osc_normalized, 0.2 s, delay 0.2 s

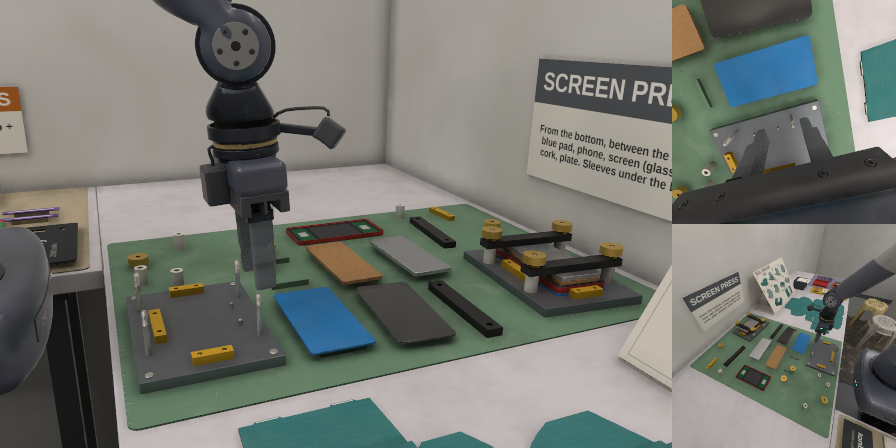R 384 -71 84, 6 -1 -100, 0 -100 1, 43. Base. Camera 236 -635 320, 37 88 -31, 92 -38 1

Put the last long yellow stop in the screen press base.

[0.287, 0.211, -0.026, 0.004, -0.082, 0.013, -0.35, 0.000, 0.000, 0.000]
